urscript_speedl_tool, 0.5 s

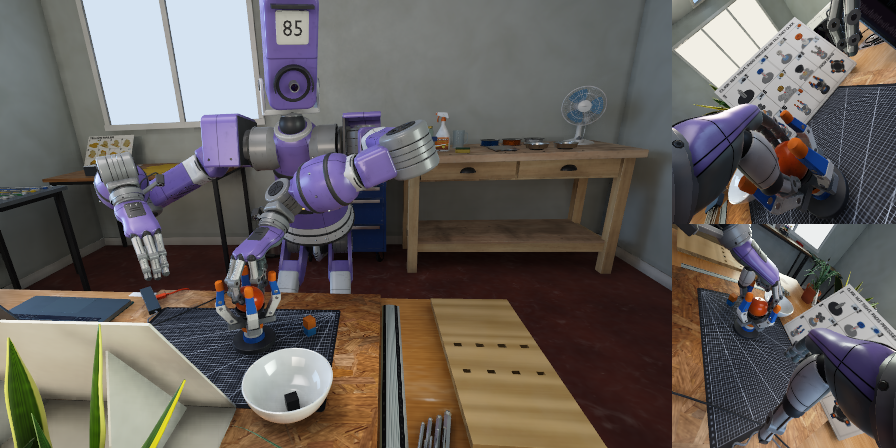R -408 308 711, -1 100 0, 63 1 -77, 96, tips 15 -12 123, 21 106 124, 4 106 125, -13 107 122. L -190 353 639, -4 96 -27, 45 26 85, 48, tips 15 -15 124, 24 -78 125, 7 -78 125, -10 -43 56. Base. Camera 479, -1 32 95, 100 4 0

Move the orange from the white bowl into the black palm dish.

speedl(in_tool([0.000, 0.000, 0.000, 0.00, 0.00, 0.00]), a=5) # right
rq_move(0) # right
set_thumb([0.000, 0.000, 0.000]) # right
set_index([0.000, 0.000, 0.000]) # right
set_middle([0.000, 0.000, 0.000]) # right
set_ring([0.000, 0.000, 0.000]) # right
speedl(in_tool([0.000, 0.000, 0.000, 0.00, 0.00, 0.00]), a=5) # left
rq_move(118) # left
set_thumb([-0.002, 0.027, 0.003]) # left
set_index([0.002, -0.016, 0.002]) # left
set_middle([0.000, -0.015, 0.003]) # left
set_ring([0.000, 0.000, 0.000]) # left
set_base([0.000, 0.000, 0.000])
